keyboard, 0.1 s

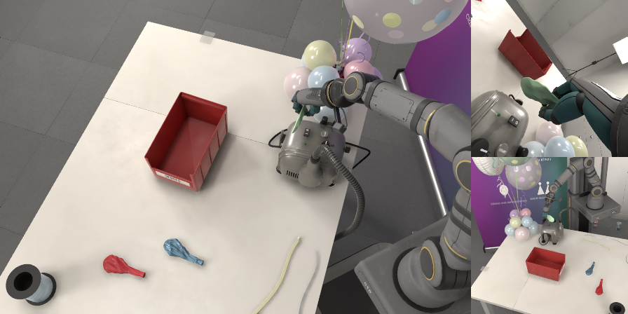R 145 956 617, 2 99 14, -90 -5 44, 7, tips 13 30 104, 18 49 105, 4 50 106. Camera 1184, -3 89 46, 100 3 0

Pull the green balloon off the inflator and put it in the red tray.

> a24 r1 w1 k1 j1 x7 thumb 1 2 -1 index -1 -2 -1 middle 0 -1 0
